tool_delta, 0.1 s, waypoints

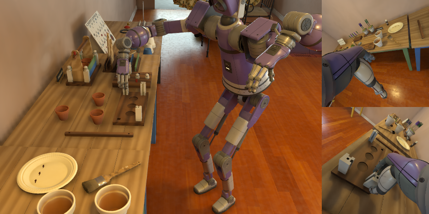R -186 779 1502, 0 100 4, -3 4 -100, 43, tips 12 18 124, 21 76 126, 4 77 125, -12 77 122. L 348 471 925, 0 100 0, 84 0 54, 96, tips 15 12 123, 21 -106 124, 4 -106 125, -13 -107 122. Base. Camera 1663, 1 53 85, 100 -1 0

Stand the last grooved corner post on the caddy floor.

R499489472499499500501t503499501i501500500m499500500r500500500 L500501499500500500500 B500500500
